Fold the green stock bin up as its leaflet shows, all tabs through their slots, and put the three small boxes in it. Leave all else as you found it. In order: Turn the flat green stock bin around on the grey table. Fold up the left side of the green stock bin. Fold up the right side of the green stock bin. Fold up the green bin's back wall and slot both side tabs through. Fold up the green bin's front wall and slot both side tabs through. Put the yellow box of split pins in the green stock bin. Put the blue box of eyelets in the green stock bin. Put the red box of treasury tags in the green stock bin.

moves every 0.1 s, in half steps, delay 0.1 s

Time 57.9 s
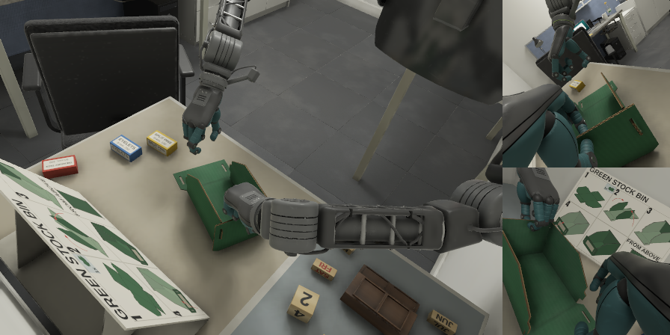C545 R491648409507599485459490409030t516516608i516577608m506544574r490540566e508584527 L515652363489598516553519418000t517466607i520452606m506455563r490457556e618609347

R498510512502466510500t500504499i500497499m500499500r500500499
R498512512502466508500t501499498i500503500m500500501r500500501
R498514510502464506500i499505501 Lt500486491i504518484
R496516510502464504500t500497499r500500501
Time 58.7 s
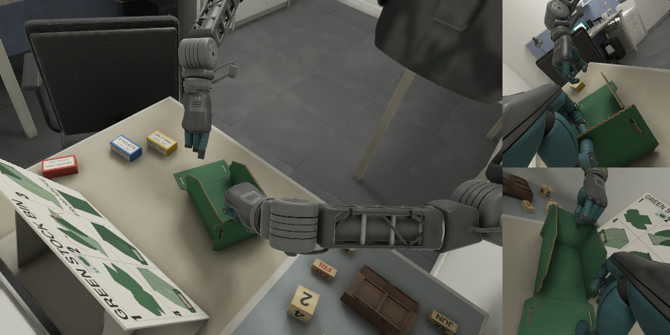C545 R490655412504599490511490401029t516517607i516577607m506544574r490540566e507586524 L515652363489598516553519418000t517466607i520452606m506455563r490457556e618609347

R502522502500464504500e495520478
R502524502502468504500
R500528502502476502500
R500542502500486502500
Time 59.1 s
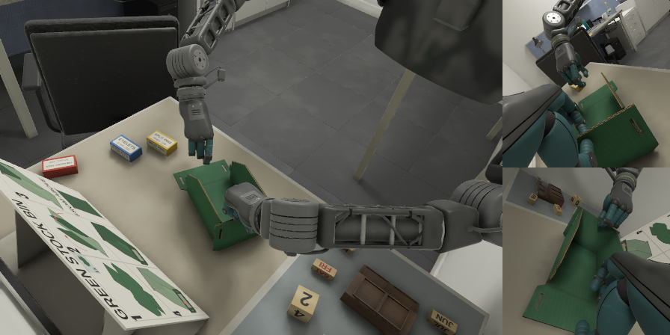C545 R490660411503600492533491406029t516517607i516577607m506544574r490540566e506591519 L515652363489598516553519418000t517466607i520452606m506455563r490457556e618609347

R502558502
R502558504500498500500
R502544504
R500530502
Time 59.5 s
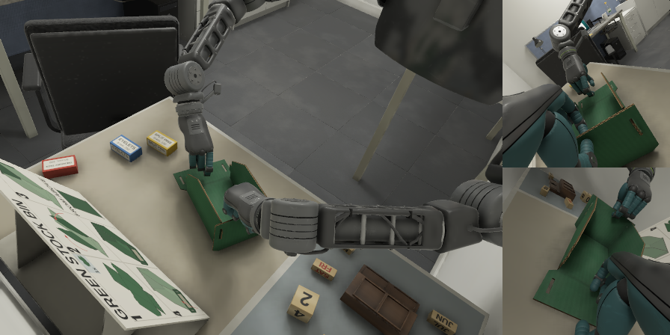C545 R490671412503600491536491407029t516517607i516577607m506544574r490540566e508597516 L515652363489598516553519418000t517467607i520452606m506455563r490457556e618609347

R500524502
R502516502
hold
R504514502
